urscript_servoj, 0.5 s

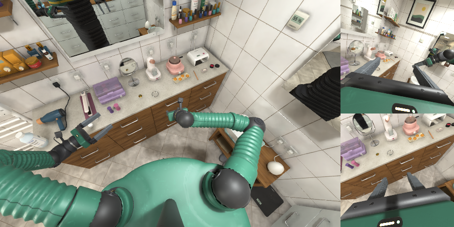R joints 54 103 86 137 39 -85 74, 501 -98 1145, 64 9 -76, 14 -99 0, 65. L joints 62 52 11 117 72 81 22, 446 288 1244, 64 -76 -7, -75 -65 13, 110. Torso joints 887. Base. Camera 88 -11 1858, 49 -8 -87, -16 -99 0
servoj([0.9508, 1.8027, 1.4943, 2.3939, 0.6834, -1.4893, 1.2877]) # right
rq_move(105) # right
servoj([1.0853, 0.9023, 0.1890, 2.0334, 1.2597, 1.4191, 0.3826]) # left
rq_move(0) # left
set_torso([0.887])
set_base([0.000, 0.000, 0.0000])

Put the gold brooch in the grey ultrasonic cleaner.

servoj([0.9468, 1.8028, 1.4951, 2.3894, 0.6850, -1.4891, 1.2870]) # right
servoj([1.0838, 0.9051, 0.1892, 2.0278, 1.2593, 1.4195, 0.3862]) # left
set_base([0.119, 0.011, 0.1086])
